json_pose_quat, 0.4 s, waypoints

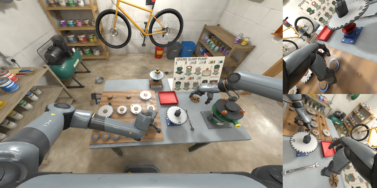R 503 -357 207, 0 0 -100, 60 80 0, 52, tips 17 0 124, 28 93 125, 6 44 75, -13 40 67. L 432 -70 42, 0 1 -100, -89 45 0, 31, tips 17 -14 109, 27 -79 110, 6 -44 75, -13 -40 67. Base. Head 0 50. Camera 127 -1 708, 64 0 -77, 0 -100 0
{"right": {"position": [0.503, -0.357, 0.207], "rotation": [0.000, 0.318, 0.948, -0.001], "gripper": 0.052, "thumb": [0.017, 0.000, 0.124], "index": [0.028, 0.093, 0.125], "middle": [0.006, 0.044, 0.075], "ring": [-0.013, 0.040, 0.067]}, "left": {"position": [0.432, -0.070, 0.042], "rotation": [0.003, -0.525, 0.851, 0.002], "gripper": 0.031, "thumb": [0.017, -0.014, 0.109], "index": [0.027, -0.079, 0.110], "middle": [0.006, -0.044, 0.075], "ring": [-0.013, -0.040, 0.067]}, "base": [0.000, 0.000, 0.000], "head": [-0.001, 0.880]}

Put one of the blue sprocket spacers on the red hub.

{"right": {"thumb": [0.016, 0.000, 0.124], "middle": [0.006, 0.044, 0.074]}, "left": {"position": [0.432, -0.068, 0.020], "rotation": [0.003, -0.526, 0.851, 0.001], "thumb": [0.017, -0.014, 0.110]}, "head": [-0.003, 0.880]}
